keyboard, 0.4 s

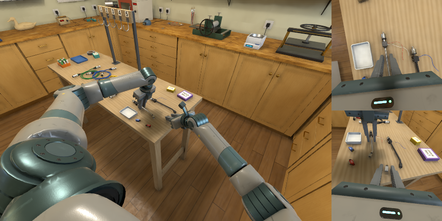R 25 603 605, -43 57 70, 85 0 52, 28. L -153 605 706, -25 94 23, 67 0 74, 21. Camera 1422, 0 67 74, 100 0 0

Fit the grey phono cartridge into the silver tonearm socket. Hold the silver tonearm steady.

R> w1 x28 L> f1 s1 x21
